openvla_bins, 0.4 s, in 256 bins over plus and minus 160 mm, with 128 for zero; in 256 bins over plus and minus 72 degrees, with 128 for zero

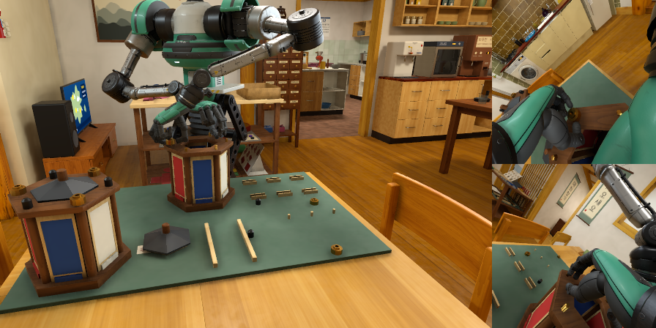R -86 -98 1020, 34 94 -4, 60 -25 -76, 14, tips 15 33 124, 24 62 125, 6 62 125, -10 40 66, -21 39 60. L -228 -57 967, 1 94 34, 99 -6 14, 19, tips 17 -23 106, 17 -71 108, 6 -44 74, -10 -40 66, -21 -39 59. Base. Camera 468, 0 -94 -34

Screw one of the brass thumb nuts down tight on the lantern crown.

128 128 128 128 128 128 74 127 127 128 128 128 128 128 128 128 128 128 128 128 128 128 128 128 127 127 140 133 29 129 123 128 129 134 128 128 128 128 128 128 128 128 128 128 128 128 128
